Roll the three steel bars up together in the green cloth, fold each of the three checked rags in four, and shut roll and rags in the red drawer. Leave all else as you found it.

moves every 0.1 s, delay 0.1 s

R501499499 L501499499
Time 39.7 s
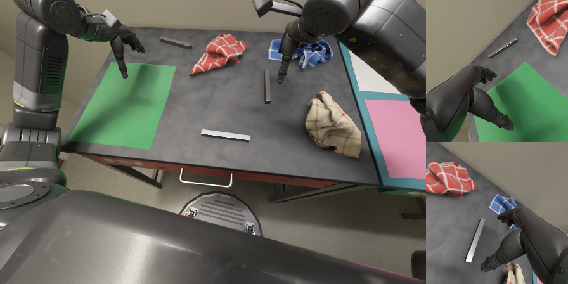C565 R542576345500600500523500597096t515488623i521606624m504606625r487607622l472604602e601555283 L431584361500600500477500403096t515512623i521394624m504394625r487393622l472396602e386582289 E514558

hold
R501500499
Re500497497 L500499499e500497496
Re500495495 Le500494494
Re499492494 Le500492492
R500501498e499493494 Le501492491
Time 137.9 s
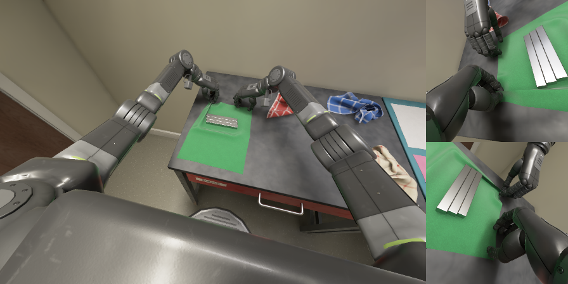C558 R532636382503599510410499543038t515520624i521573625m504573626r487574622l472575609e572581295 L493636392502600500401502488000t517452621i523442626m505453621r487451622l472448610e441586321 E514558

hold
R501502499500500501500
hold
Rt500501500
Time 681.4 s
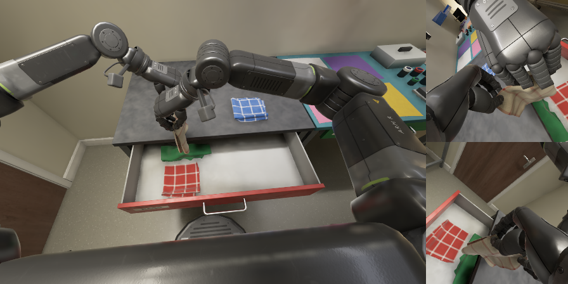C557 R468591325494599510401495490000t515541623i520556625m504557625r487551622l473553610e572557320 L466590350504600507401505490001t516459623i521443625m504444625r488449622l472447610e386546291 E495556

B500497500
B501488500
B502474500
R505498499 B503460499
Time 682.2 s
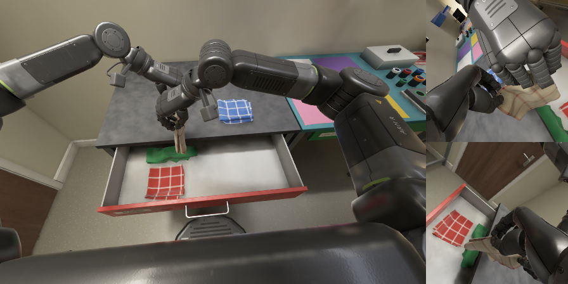C557 R469590325494599510401494490000t515541623i520556625m504557625r487551622l473553610e573557320 L467590350504600507401505490001t516459623i521443625m504444625r488449622l472447610e387546292 E495556

B504446499
B504455499
B503467500
B501482500
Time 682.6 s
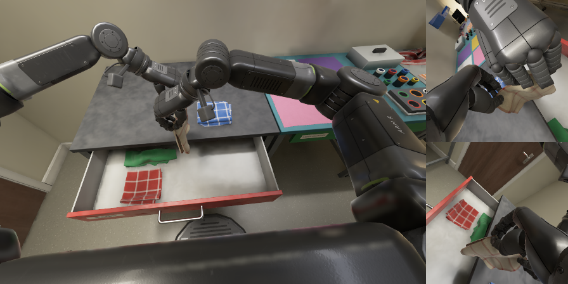C557 R468590324493599510401494490000t515541623i520556625m504557625r487551622l473553610e570557320 L465590350504600507401504490001t516459623i521443625m504444625r488449622l472447610e385546291 E495556

hold
hold
hold
hold
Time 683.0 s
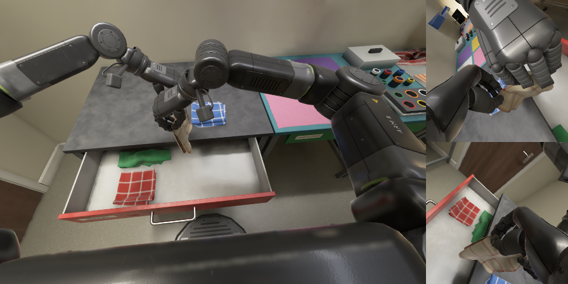C557 R468590324494599510401495490000t515541623i520556625m504557625r487551622l473553610e570557320 L465590350504600508401505490001t516459623i521443625m504444625r488449622l472447610e385547291 E495556

hold
hold
hold
hold
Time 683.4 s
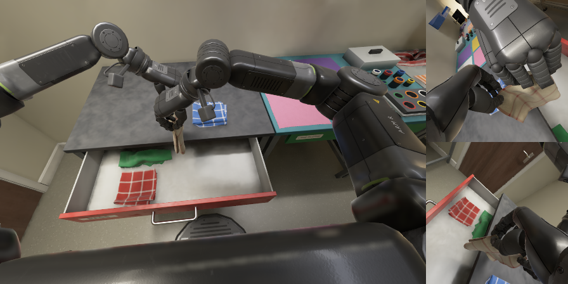C557 R468591324494599510401495490000t515541623i520556625m504557625r487551622l473553610e571557320 L466590350504600507401505490001t516459623i521443625m504444625r488449622l472447610e386547291 E495556

hold
hold
hold
hold
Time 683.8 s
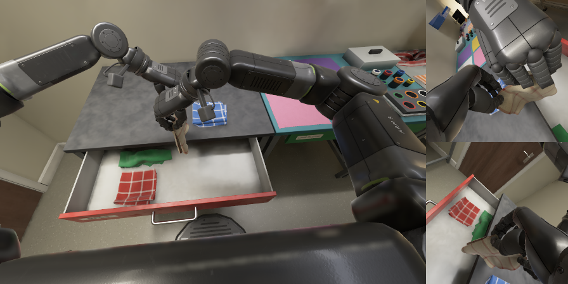C557 R468591324494599510401495490000t515541623i520556625m504557625r487551622l473553610e572557320 L466590350504600507401505490001t516459623i521443625m504444625r488449622l472447610e387546291 E495556

hold
hold
L501499499
R501499499
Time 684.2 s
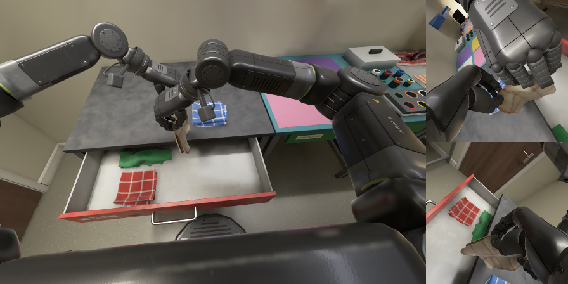C557 R468591324494599510401495490000t515541623i520556625m504557625r487551622l473553610e571557320 L466590350504600507401505490001t516459623i521443625m504444625r488449622l472447610e386547291 E495556

hold
hold
hold
hold
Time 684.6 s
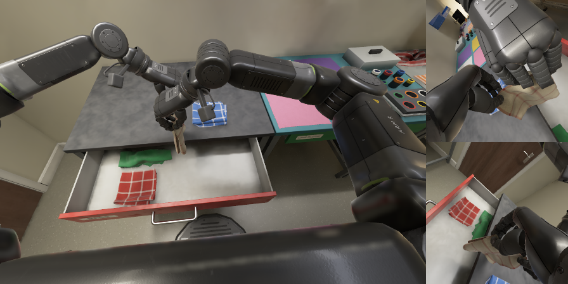C557 R468591324494599510401495490000t515541623i520556625m504557625r487551622l473553610e572557320 L466590350504600507401505490001t516459623i521443625m504444625r488449622l472447610e386547291 E495556

hold
hold
hold
hold
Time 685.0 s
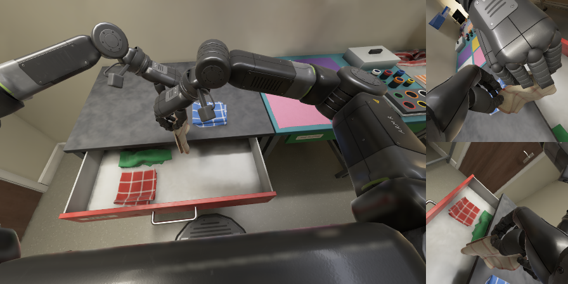C557 R468591324494599510401495490000t515541623i520556625m504557625r487551622l473553610e572557320 L466590350504600507401505490001t516459623i521443625m504444625r488449622l472447610e386547291 E495556

hold
hold
hold
hold
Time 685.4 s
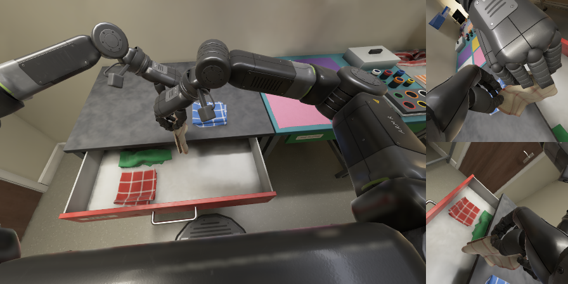C557 R468591324494599510401495490000t515541623i520556625m504557625r487551622l473553610e572557320 L466590350504600507401505490001t516459623i521443625m504444625r488449622l472447610e386547291 E495556

hold
hold
hold
hold
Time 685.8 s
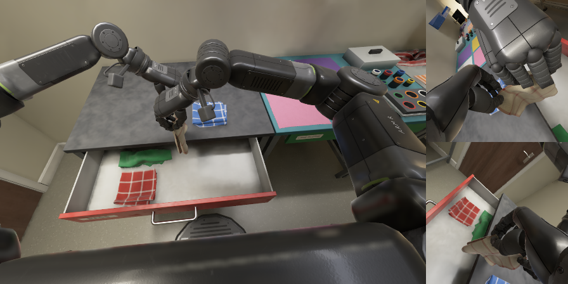C557 R468591324494599510401495490000t515541623i520556625m504557625r487551622l473553610e572557320 L466590350504600507401505490001t516459623i521443625m504444625r488449622l472447610e386547291 E495556

hold
hold
hold
hold
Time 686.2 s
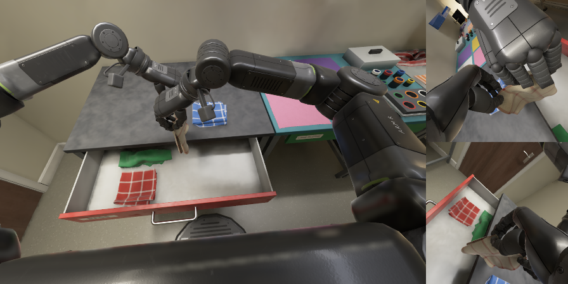C557 R468591324494599510401495490000t515541623i520556625m504557625r487551622l473553610e572557320 L466590350504600507401505490001t516459623i521443625m504444625r488449622l472447610e386547291 E495556

hold
hold
hold
hold
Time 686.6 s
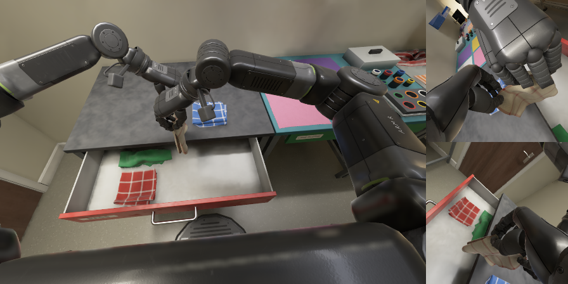C557 R468591324494599510401495490000t515541623i520556625m504557625r487551622l473553610e572557320 L466590350504600507401505490001t516459623i521443625m504444625r488449622l472447610e386547291 E495556

hold
hold
hold
hold
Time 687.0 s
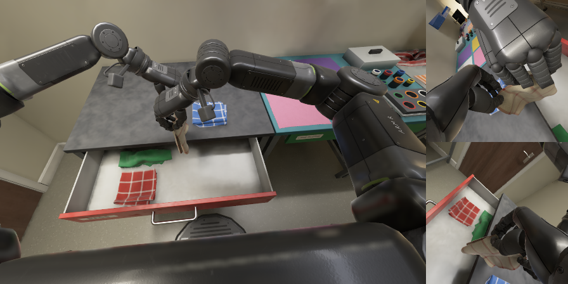C557 R468591324494599510401495490000t515541623i520556625m504557625r487551622l473553610e572557320 L466590350504600507401505490001t516459623i521443625m504444625r488449622l472447610e386547291 E495556

hold
hold
hold
hold
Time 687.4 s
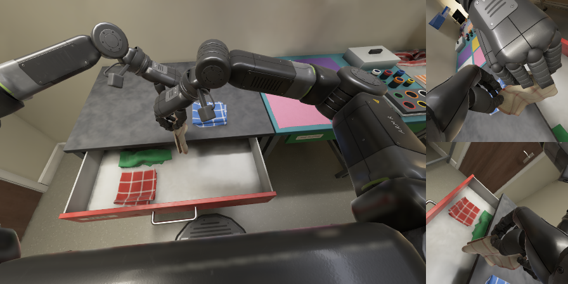C557 R468591324494599510401495490000t515541623i520556625m504557625r487551622l473553610e572557320 L466590350504600507401505490001t516459623i521443625m504444625r488449622l472447610e386547291 E495556

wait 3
R504499493 L504499493
R507500486 L507499485
R511501477 L511500477
R514502473 L513501473
R515503472 L515503472
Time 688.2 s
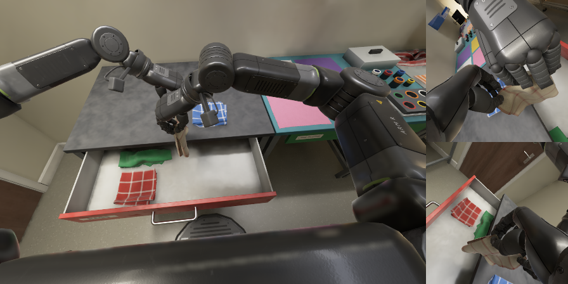C557 R470591320494599510401495490000t515541623i520556625m504557625r487551622l473553610e574558319 L468591346504600508401505490001t516459623i521443625m504444625r488449622l472447609e385546290 E495556

R515504474 L515504473
R515506476 L515506475e498498498
R515507478 L514506477e499498499
R514508481 L514507481e501499501
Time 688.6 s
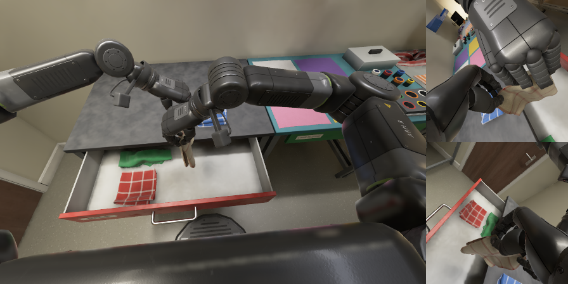C557 R476593311494599510401495490000t515541623i520556625m504557625r487551622l473553610e579559318 L473592336504600508401505490000t516459623i521443625m504444625r488449622l472447609e384546289 E495556

R514508483 L514508483e502501502
R513510487 L514509487500500499500
R514512489 L514511489
R514516491 L514515491
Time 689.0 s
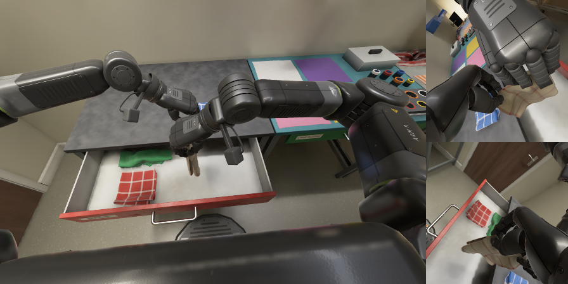C557 R481596305493599510401494490000t515541623i520556625m504557625r487551622l473553610e584561316 L478596330504600508401505490000t516459623i521443625m504444625r488449622l472447610e384546289 E495556

R515519492 L515519491
R515522493 L514523493
R514525493 L514524493
R512526494 L511526495
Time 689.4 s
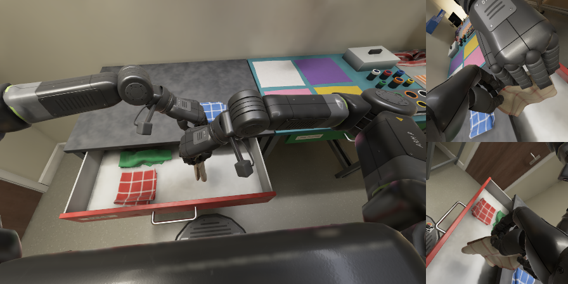C557 R486603302493599510401494490000t515541623i520556625m504557625r487551622l473553610e589566312 L483603327505600507401505490000t516459623i521443625m504444625r488449622l472447610e387550292 E495556

R508526496 L509526496e508509506
R506526498 L506526498e506510504
R503526499 L504525498
R503526499 L502526499
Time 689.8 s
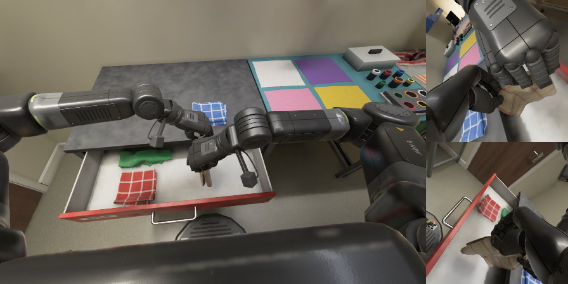C557 R489613301494599510401495490000t515541623i520556625m504557625r487551622l473553610e593571308 L487613326505600507401505490000t516459623i521443625m504444625r488449622l472447610e389554294 E495556

R502526499 L501526499
R502526499 L501526499
R501525499 L501524499
R501517499 L500517499
